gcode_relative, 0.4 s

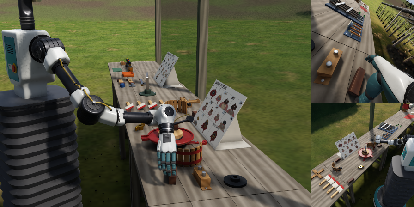R 273 -679 57, 8 -8 -99, -71 -70 0, 96, tips 15 -32 111, 21 125 112, 4 125 113, -13 126 109, -29 121 88. Base. Camera -587 -1579 684, 62 73 -28, 76 -65 -1

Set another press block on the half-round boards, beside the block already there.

G91 G1 X-0.3 Y0.6 Z-6.0 A0.0 B0.5 C0.0 S96.0
M100 (thumb) 0.0 6.9 4.9
M100 (index) 0.1 -12.6 9.0
M100 (middle) 0.0 -12.4 7.8
M100 (ring) 0.0 -11.9 9.2
M100 (little) 1.0 -10.3 8.7
